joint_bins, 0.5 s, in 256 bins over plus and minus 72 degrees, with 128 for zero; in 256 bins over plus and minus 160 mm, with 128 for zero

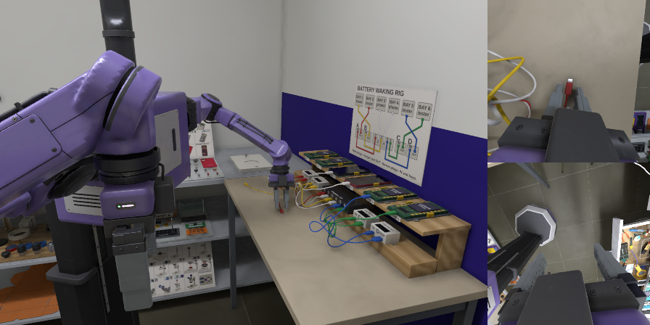R joints 135 106 75 142 -4 -159 86, 279 -360 315, 0 0 -100, 42 -91 0, 94. L joints 89 97 61 102 -59 -65 -61, 367 470 27, 8 -30 -95, -96 -27 0, 26. Torso joints 773. Base. Camera 479 -656 556, -22 93 -30, 97 22 -1

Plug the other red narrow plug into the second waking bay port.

128 128 128 128 128 128 128 255 128 127 127 127 129 128 127 70 128 128 128 128
